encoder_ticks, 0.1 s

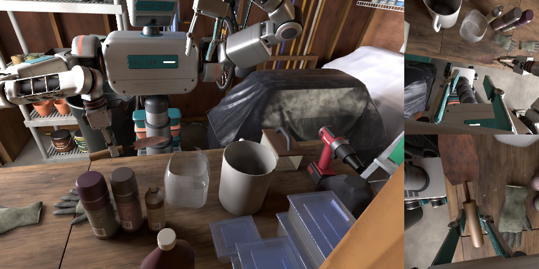R joints 84 46 -74 128 -126 113 -53, 416 -166 107, 6 15 -99, 99 13 8, 29. L joints 131 41 -72 110 -93 126 39, 346 153 436, 16 -24 -96, -2 -97 24, 60. Torso joints 323. Camera 1094 -1 642, -79 19 -58, 20 98 5
3004,2567,1201,3510,616,3332,1449,29,3544,2517,1227,3302,988,3480,2497,60,323

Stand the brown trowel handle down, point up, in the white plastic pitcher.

2966,2578,1297,3507,649,3281,1538,0,3441,2579,1294,3381,974,3310,2591,60,323
